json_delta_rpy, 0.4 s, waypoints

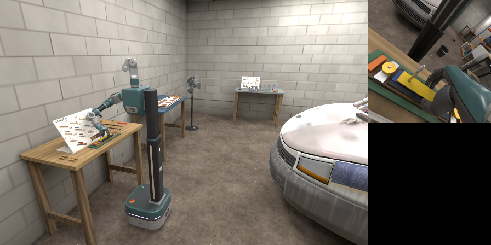R 356 93 41, -4 -1 -100, -100 0 4, 32, tips 16 25 124, 24 72 125, 7 72 125, -10 43 56, -22 42 51. Base. Camera -853 1472 768, 29 -90 -33, -95 -30 0

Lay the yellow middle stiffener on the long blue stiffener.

{"arm": {"position": {"x": 0.7, "y": -0.8, "z": 2.9}, "rotation": {"roll": -0.1, "pitch": 0.2, "yaw": 0.0}, "grip": 0.42, "thumb": {"thumb_x": -1.0, "thumb_y": -8.6, "thumb_z": 1.1}, "index": {"index_x": -0.2, "index_y": -0.7, "index_z": 0.0}, "middle": {"middle_x": 0.0, "middle_y": -0.8, "middle_z": 0.0}, "ring": {"ring_x": -0.2, "ring_y": -0.2, "ring_z": -0.1}, "little": {"little_x": 0.3, "little_y": 0.0, "little_z": -0.1}}, "base": {"forward": -0.1, "left": -0.2, "turn_left": 0.0}}
